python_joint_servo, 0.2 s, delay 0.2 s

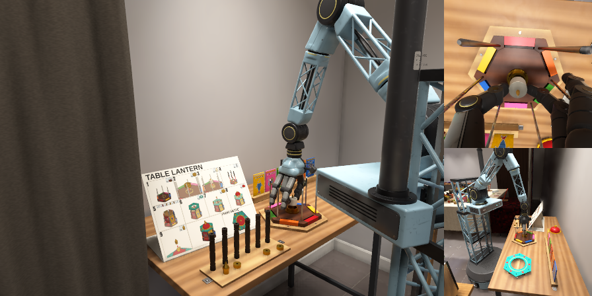R joints -2 39 9 126 -20 16 -87, 564 89 892, 0 1 -100, -42 91 1, 32, tips 0 -29 175, 30 95 176, 0 26 177, -30 95 176. Torso joints 602. Base. Camera -551 699 1377, 94 -26 -21, -27 -96 -2
arm.servo_j([-0.035, 0.687, 0.156, 2.197, -0.345, 0.272, -1.515])
arm.gripper.move(0.032)
arm.move_thumb(0.000, -0.029, 0.175)
arm.move_index(0.030, 0.095, 0.176)
arm.move_middle(0.000, 0.026, 0.177)
arm.move_ring(-0.030, 0.095, 0.176)
torso.move(0.602)
base.move(0.000, 0.000, 0.000)

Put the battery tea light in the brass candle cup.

arm.servo_j([-0.039, 0.703, 0.149, 2.193, -0.349, 0.260, -1.513])
arm.gripper.move(0.018)
arm.move_thumb(0.000, -0.020, 0.173)
arm.move_index(0.030, 0.096, 0.176)
arm.move_middle(0.000, 0.013, 0.173)
